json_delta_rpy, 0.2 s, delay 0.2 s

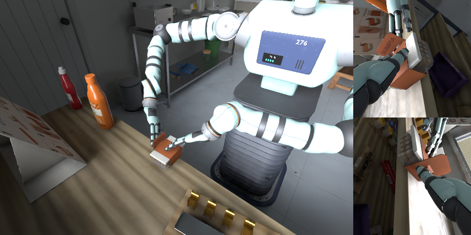R 509 -334 727, 38 -6 -92, 57 81 18, 25, tips 47 87 62, 21 120 82, 4 129 85. L 514 -128 753, 23 8 -97, -38 92 -1, 24, tips 47 -87 62, 23 -120 81, 3 -128 86. Camera 870 90 1258, -61 -48 -63, -61 79 -2

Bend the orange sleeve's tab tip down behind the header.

{"right": {"position": {"x": -0.1, "y": 1.9, "z": 0.0}}, "left": {"position": {"x": 0.0, "y": 0.1, "z": 0.0}, "grip": 0.29, "middle": {"middle_x": 0.1, "middle_y": -1.0, "middle_z": -1.1}}}
